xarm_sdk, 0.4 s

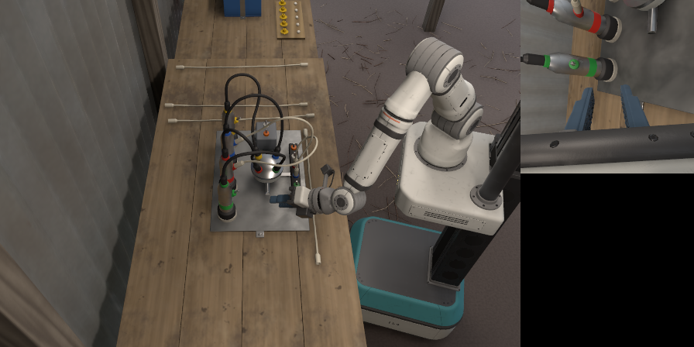R 497 362 980, 83 -13 -55, -56 -35 -75, 32. Base. Camera 332 1122 2057, 18 -61 -77, -96 -28 0
arm.set_servo_cartesian([497.3, 361.5, 979.7, -126.1, -21.4, -84.1])
arm.set_gripper_position(244)
base.move(0.0, 0.0, 0.0)

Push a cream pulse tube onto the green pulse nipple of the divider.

arm.set_servo_cartesian([467.2, 376.9, 979.6, -135.9, -7.5, -74.6])
base.move(0.2, 0.0, 0.0)
